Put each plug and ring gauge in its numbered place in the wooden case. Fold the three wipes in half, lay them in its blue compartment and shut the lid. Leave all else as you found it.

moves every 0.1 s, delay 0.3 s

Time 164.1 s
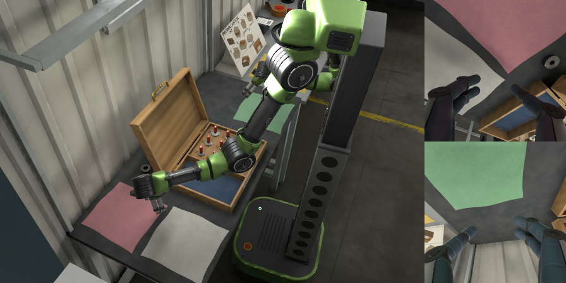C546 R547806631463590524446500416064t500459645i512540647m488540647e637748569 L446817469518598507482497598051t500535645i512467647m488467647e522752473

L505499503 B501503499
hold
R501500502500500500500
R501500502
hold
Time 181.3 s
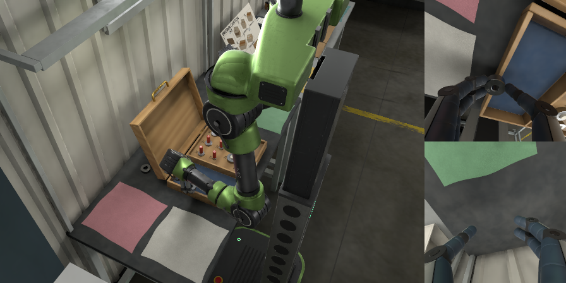C546 R520811655486599509439499421064t500459645i512540647m488540647e552756556 L477818490520598494523502597028t500524645i512479647m488479647e529757421

L525499515500522499500
L526499515501522500500
L526499515501522500500
L526500515501522499500
L526500515500522499500
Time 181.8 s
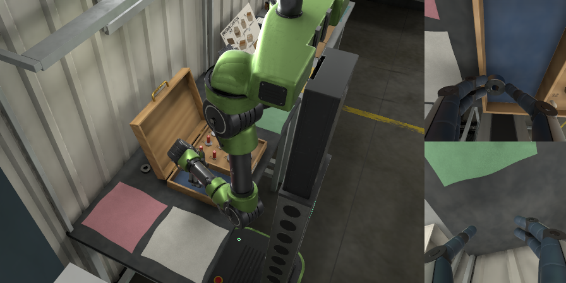C546 R520811655486599509439499421064t500459645i512540647m488540647e552756556 L488818497517598487553502584028t500524645i512479647m488479647e523758421

L526499516500522499500
L528499516500522499500
L529499518501522499500
L531499519500522499500
L533499521501522500500
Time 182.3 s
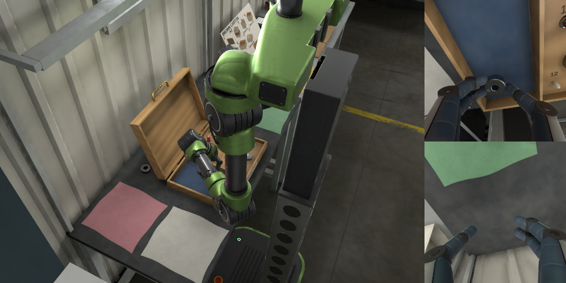C546 R520811655486599509439499421064t500459645i512540647m488540647e552756556 L499818504512598483578501563028t500524645i512479647m488479647e517759424

L534499521500522500500
L535499522500522499500
L535499522500522499500
L535499522501521499500
L534500521501521499500
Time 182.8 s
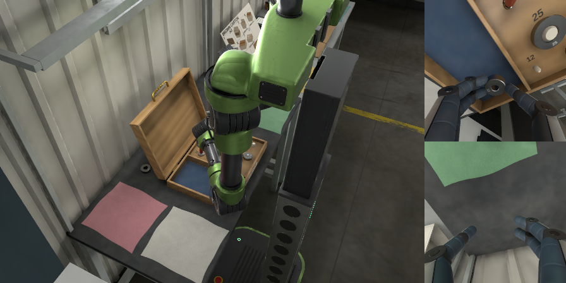C546 R520811655486599509439499421064t500459645i512540647m488540647e552756556 L512818512506598480594502534028t500524645i512479647m488479647e512759432

L531501519500519499500
L527504516500517499500
L520507512500512499500
L513509507501508500500
L507508503
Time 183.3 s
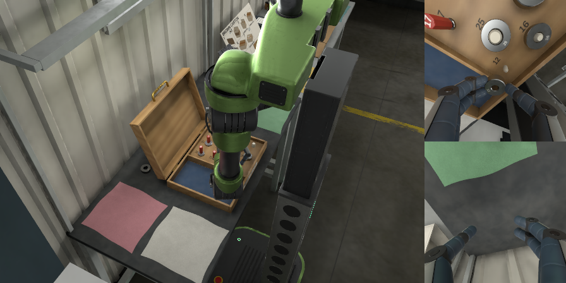C546 R520811655485599509439499421064t500459645i512540647m488540647e552756556 L526819522500598479600501504028t500524645i512479647m488479647e511759445

L503506500
L501503499
hold
hold
hold
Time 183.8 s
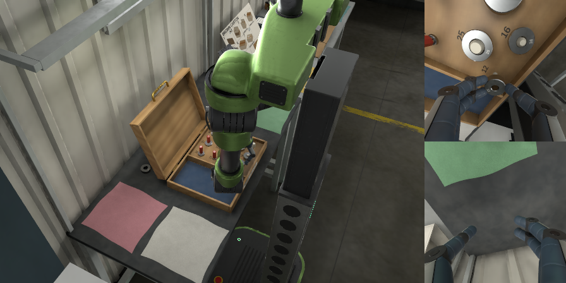C546 R520811655485599509439499421064t500459645i512540647m488540647e552756556 L530822525498598479600501495028t500524645i512479647m488479647e512758451

L500501499
L500502498
L500503498
L500504497i500511496
L500504498
L500503498
hold
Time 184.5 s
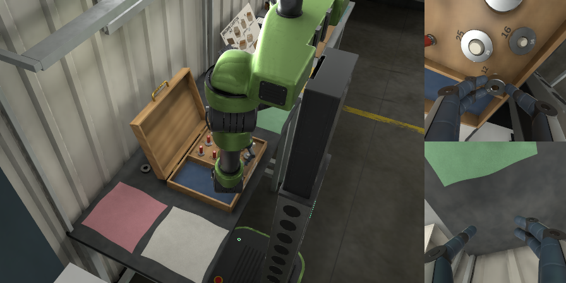C546 R520811655485599509439498421064t500459645i512540647m488540647e552756556 L530823525498598479600501495028t500524645i512479647m488479647e512758451

hold
hold
L501501498
L501502498
L501504498
L500504499
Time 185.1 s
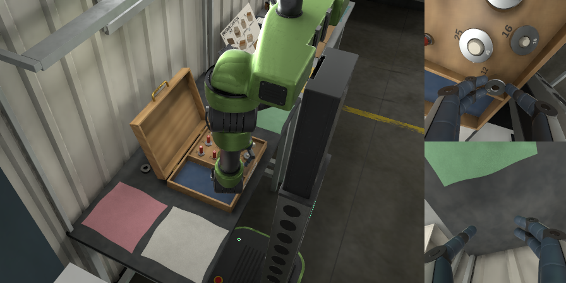C546 R520811655485599509439498421064t500459645i512540647m488540647e552756556 L530824524498598479600501495028t500524645i512479646m488479646e512758451

L500505499
L500504499
L501504499
L501504499
L501505499
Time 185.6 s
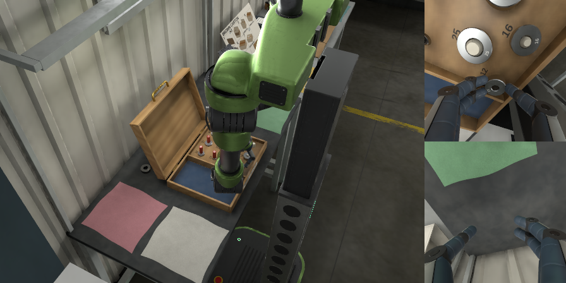C546 R520811655485599509439498421064t500459645i512540647m488540647e552756556 L530826524498598479600501495028t500524645i512479646m488479646e512758451

L500505499
L500505499
L500505499
hold
hold
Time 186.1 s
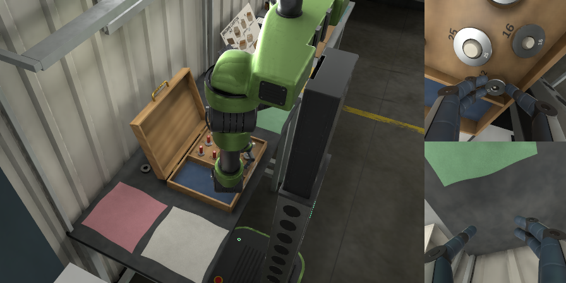C546 R520811655485599509439499421064t500459645i512540647m488540647e552756556 L530829524498598479600501495028t500524645i512479646m488479646e512758451

hold
L501500499
hold
hold
Lt500491498i500508498m500508498
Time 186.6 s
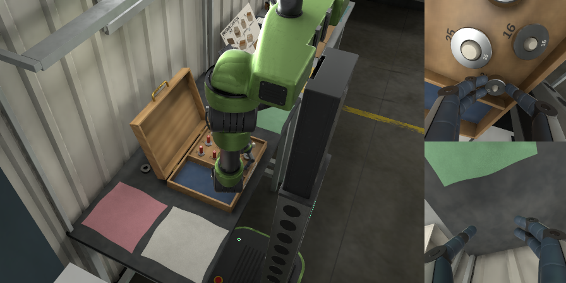C546 R520811655485599509439498421064t500459645i512540647m488540647e552756556 L530830524498598479600501495028t500524645i512479646m488479646e512758452

Lt500497499i500503499m500503499
Lt500501500i500499500m500499500
Lt500502500i500498500m500498500
Lt500503500i500497500m500497500
Lt500504500i500496500m500496500
Lt500505500i500493500m500494500
Lt500502500
Lt500501500i500496500
hold
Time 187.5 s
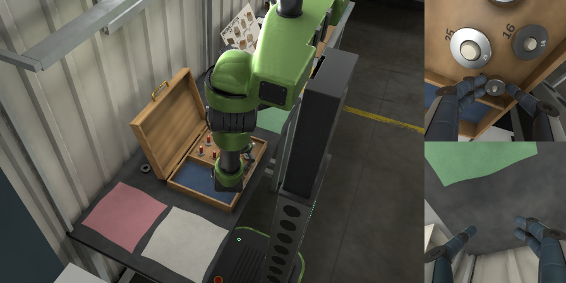C546 R520811655485599509439498421064t500459645i512540647m488540647e552756556 L530830524498598479600501495035t500528645i512476647m488475647e512758452

L500499498
L500497498
L500493498
L500486499
L500480499
L501475499
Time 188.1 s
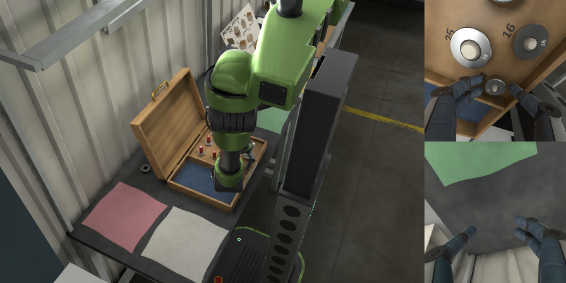C546 R520811655485599509439498421064t500459645i512540647m488540647e552756556 L530830524498598479600501495043t500531645i512471647m488470647e512758451

L501475499
L501479499
L500485498
hold
L500496499
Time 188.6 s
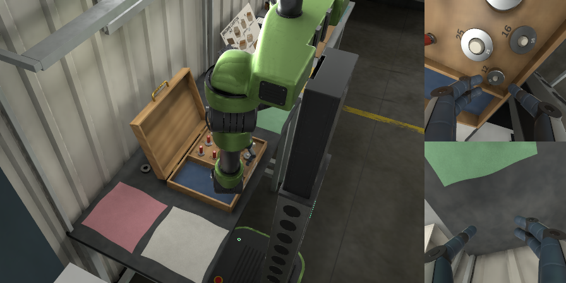C546 R520811655485599509439498421064t500459645i512540647m488540647e552756556 L530822524498598480600501495043t500531645i512471647m488470647e512758450

hold
L501499499
hold
hold
R502499499500502500500t500502500i500498500m500498500 L498500496t500509500i500491500m500491500
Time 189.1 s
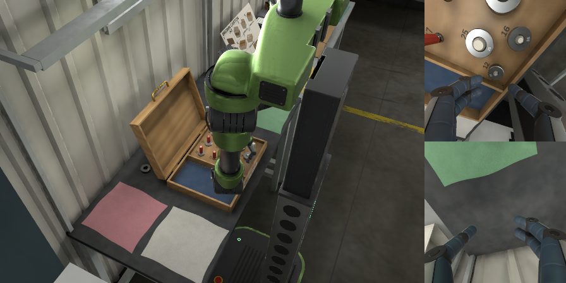C546 R520811655485599509439498421064t500459645i512540647m488540647e552756556 L530818524498598479600501495043t500531645i512471647m488470647e512758450

R503500500500504500500t500507500i500495500m500495500 L494500493500498500500
R506501502501508501500t500503500i500498500m500498500 L489500488500496500500t500508500i500492500m500492500
R509502504501512501500t500508499i500494499m500494499 L484500483500493500500i500496500
R512503505501516501500t500498500i500501500m500501500 L478500478501491501500
R513504506501519501500 L474500474501490501500
R514505507501521501500 L472500472501489501500
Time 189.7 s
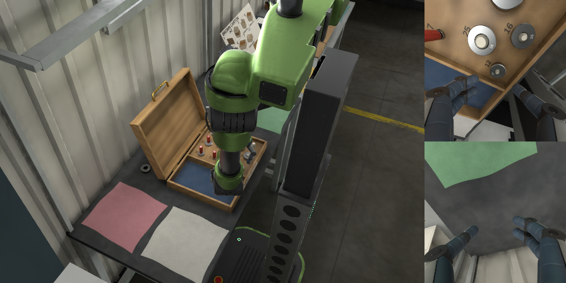C546 R521811656486598510436498423057t500463645i512537647m488537647e552756557 L528818523499598479600501497058t500538645i512463647m488463647e511758448

R515505508502521502500 L472500471500489501500
R515505508502521502500 L472501471500489502500
R515505508502521502500 L472501471500489502500
R515505508501522501500 L472500471501489502500
R515504508501522501500 L472500471501489501500
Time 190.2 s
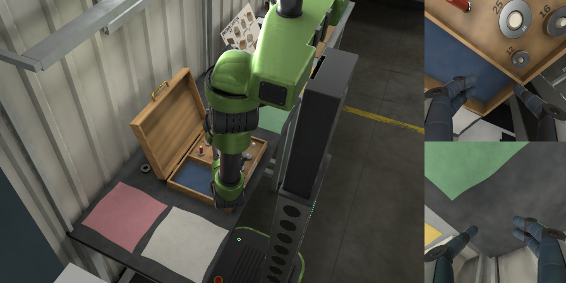C546 R526813659487598515418498443059t500462645i512538647m488538647e551755560 L518818513501598480599501512061t500540645i512461647m488462647e511759436

R515504508501521501500 L471501471501488501500
R515504507501521502500 L470501472500488501500
R515504507501521503500 L467501474500487502500
R515504506501521504500 L464501476500486502500
R515503506502521504500 L460502478500485501500
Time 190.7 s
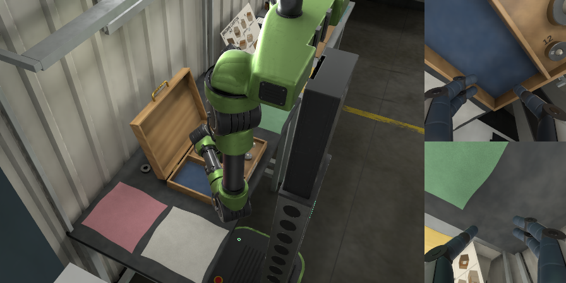C546 R533816663491597521403496474059t500461645i512538647m488538647e550753566 L504819500504598482595502530061t500540645i512461647m488462647e516759423

R516502505502521504500 L458503480500484501500
R515502505501520505500 L456503481500484501500
R515501505501520506500 L456503481500483501500
R516502505501520506500 L455502481499483501500
R516502505501521505500 L455502481499483501500
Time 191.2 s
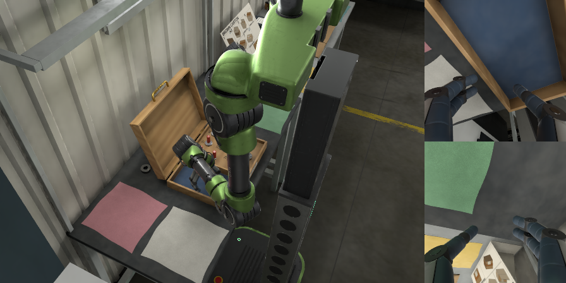C546 R539818666492596525400492502059t500461645i512538647m488538647e551751570 L490819491506598483588503548061t500540645i512461647m488462647e521758422

R516502505501521505500 L455502481499483501500
R515501505501520505500 L455503481500483501500
R516502504501520506500 L455502481500483501500
R516502505502520506500 L455503481500483501500
R515502505502521506500 L456502483500484501500
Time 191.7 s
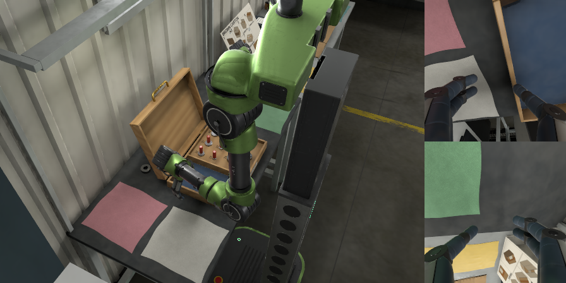C546 R545819669493595529406484531059t500461645i512538647m488538647e552749575 L471821484510598485573503568061t500540645i512461647m488462647e521759428

R515501505501521505500 L457503487500485500500
R514501505501521506500 L459503495500486500500
R513500505500520506500 L460503503500487500500
R512500504500520507500 L461503511500488500500
R512499504500520507500 L463504517501489499500
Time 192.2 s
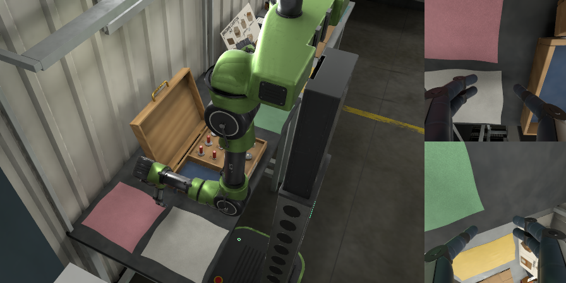C546 R552821672495594533423475559059t500461645i512538647m488538647e555746580 L450822477514598488553503585061t500540645i512461647m488462647e511759435

R511499504501520507500 L464504520502490499500
R511498504501520507500 L464504522502490499500
R511499503500520507500 L464504522502490499500
R511498504500520507500 L464504522502490499500
R511498504500520507500 L465504522502490499500
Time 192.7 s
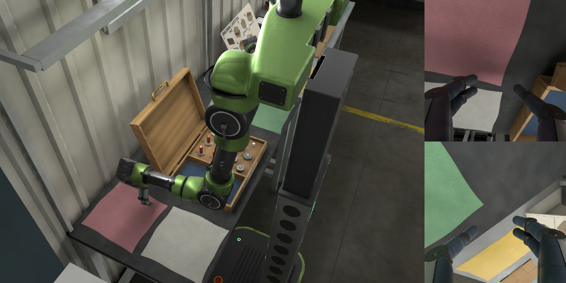C546 R557821674496593536447468578059t500461645i512538647m488538647e558744584 L434824483517598492538501593061t500540645i512461647m488462647e496758441

R511499503500520507500 L465504522502490499500
R511499503500520507500 L467504522502490499500
R511499503500520507500 L470504523501491500500
R510498503501519507500 L477504524501493500500
R510499501500519507500 L486503526501494500500
